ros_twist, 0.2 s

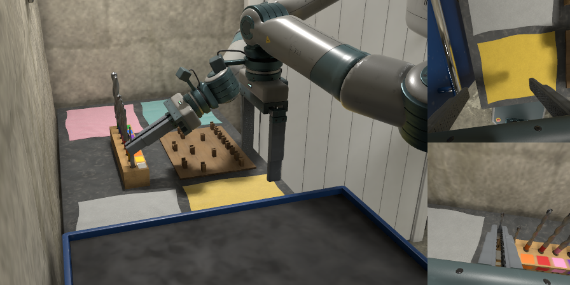R 804 71 897, 84 22 -50, 25 -97 0, 9. L 531 263 954, 0 0 -100, 25 -97 0, 128. Camera 656 1120 1378, -4 -91 -41, -100 4 -1

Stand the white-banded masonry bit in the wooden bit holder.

right_twist: {linear: {x: 0.002, y: -0.002, z: -0.026}, angular: {x: 0.00, y: 0.00, z: 0.00}}
right_gripper: {position: 0.000}
left_twist: {linear: {x: 0.000, y: 0.000, z: 0.000}, angular: {x: 0.00, y: 0.00, z: 0.00}}
left_gripper: {position: 0.128}
